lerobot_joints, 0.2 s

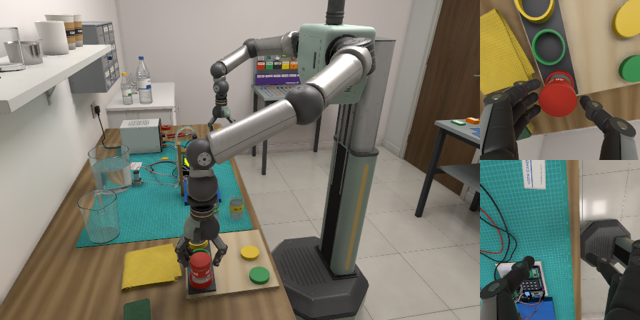R joints 77 63 -97 110 -74 -12 -43, 441 -333 138, 0 0 -100, -100 1 0, 80, tips 0 -50 145, 23 102 129, 0 48 146, -23 102 130. L joints 73 46 -93 39 -69 6 65, 597 530 97, 4 -3 -100, -94 32 -5, 64, tips 0 40 145, 23 -38 147, 0 -42 147, -23 -38 147. Torso joints 813. Base. Camera 613 1211 710, -15 -89 -42, -99 17 1
{"right_j1.pos": 76.7, "right_j2.pos": 62.7, "right_j3.pos": -96.6, "right_j4.pos": 110.2, "right_j5.pos": -74.4, "right_j6.pos": -12.0, "right_j7.pos": -43.1, "right_grip.pos": 63, "right_thumb_x.pos": 0.0, "right_thumb_y.pos": -49.7, "right_thumb_z.pos": 145.0, "right_index_x.pos": 23.0, "right_index_y.pos": 102.4, "right_index_z.pos": 129.3, "right_middle_x.pos": 0.0, "right_middle_y.pos": 47.6, "right_middle_z.pos": 146.4, "right_ring_x.pos": -23.0, "right_ring_y.pos": 102.3, "right_ring_z.pos": 129.6, "left_j1.pos": 73.0, "left_j2.pos": 46.4, "left_j3.pos": -92.8, "left_j4.pos": 39.4, "left_j5.pos": -68.8, "left_j6.pos": 6.3, "left_j7.pos": 65.2, "left_grip.pos": 51, "left_thumb_x.pos": 0.0, "left_thumb_y.pos": 40.1, "left_thumb_z.pos": 144.7, "left_index_x.pos": 23.0, "left_index_y.pos": -38.5, "left_index_z.pos": 146.8, "left_middle_x.pos": 0.0, "left_middle_y.pos": -41.7, "left_middle_z.pos": 147.0, "left_ring_x.pos": -23.0, "left_ring_y.pos": -38.0, "left_ring_z.pos": 146.5, "t1.pos": 812.6, "forward.pos": 0.0, "left.pos": 0.0, "turn_left.pos": 0.0}

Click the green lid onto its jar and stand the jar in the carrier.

{"right_j1.pos": 76.7, "right_j2.pos": 62.7, "right_j3.pos": -96.6, "right_j4.pos": 110.1, "right_j5.pos": -74.4, "right_j6.pos": -12.0, "right_j7.pos": -43.2, "right_grip.pos": 63, "right_thumb_x.pos": 0.0, "right_thumb_y.pos": -49.8, "right_thumb_z.pos": 145.1, "right_index_x.pos": 23.0, "right_index_y.pos": 102.4, "right_index_z.pos": 129.2, "right_middle_x.pos": 0.0, "right_middle_y.pos": 48.0, "right_middle_z.pos": 146.4, "right_ring_x.pos": -23.0, "right_ring_y.pos": 102.3, "right_ring_z.pos": 129.8, "left_j1.pos": 73.1, "left_j2.pos": 46.4, "left_j3.pos": -92.8, "left_j4.pos": 39.3, "left_j5.pos": -68.8, "left_j6.pos": 6.4, "left_j7.pos": 65.2, "left_grip.pos": 49, "left_thumb_x.pos": 0.0, "left_thumb_y.pos": 40.4, "left_thumb_z.pos": 144.8, "left_index_x.pos": 23.0, "left_index_y.pos": -38.4, "left_index_z.pos": 146.9, "left_middle_x.pos": 0.0, "left_middle_y.pos": -38.7, "left_middle_z.pos": 147.0, "left_ring_x.pos": -23.0, "left_ring_y.pos": -38.4, "left_ring_z.pos": 147.1, "t1.pos": 812.6, "forward.pos": 0.0, "left.pos": 0.1, "turn_left.pos": 0.0}
